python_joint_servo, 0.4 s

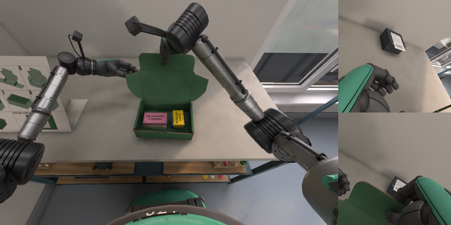R joints 55 19 -41 115 14 -96 55, 554 -36 1030, 27 16 -95, 96 -9 26, 0, tips 16 40 124, 22 53 125, 3 52 124, -12 51 121, -28 54 109. L joints 52 25 -24 64 95 -72 24, 608 96 947, -36 -88 -29, -92 28 28, 41, tips 15 -19 124, 21 -75 126, 4 -75 125, -13 -76 122, -28 -78 110. Torso joints 240. Base. Head -6 46. Camera 135 -9 1283, 60 -7 -80, -10 -99 1
right.servo_j([0.965, 0.336, -0.710, 2.011, 0.244, -1.668, 0.956])
right.gripper.move(0.000)
right.move_thumb(0.016, 0.040, 0.124)
right.move_index(0.022, 0.053, 0.125)
right.move_middle(0.003, 0.052, 0.124)
right.move_ring(-0.012, 0.051, 0.121)
right.move_little(-0.028, 0.054, 0.109)
left.servo_j([0.901, 0.439, -0.412, 1.126, 1.661, -1.262, 0.418])
left.gripper.move(0.041)
left.move_thumb(0.015, -0.019, 0.124)
left.move_index(0.021, -0.075, 0.126)
left.move_middle(0.004, -0.075, 0.125)
left.move_ring(-0.013, -0.076, 0.122)
left.move_little(-0.028, -0.078, 0.110)
torso.move(0.240)
base.move(0.000, 0.000, 0.000)
head.move(-0.105, 0.798)

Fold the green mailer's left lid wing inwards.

right.servo_j([0.966, 0.336, -0.710, 2.013, 0.241, -1.669, 0.958])
right.move_thumb(0.021, 0.080, 0.099)
right.move_index(0.019, 0.030, 0.113)
right.move_middle(0.005, 0.041, 0.119)
right.move_ring(-0.012, 0.045, 0.119)
right.move_little(-0.026, 0.051, 0.108)
left.servo_j([0.864, 0.462, -0.405, 1.199, 1.660, -1.253, 0.452])
left.move_index(0.021, -0.074, 0.126)
left.move_ring(-0.013, -0.077, 0.122)
left.move_little(-0.028, -0.077, 0.110)
head.move(-0.102, 0.798)
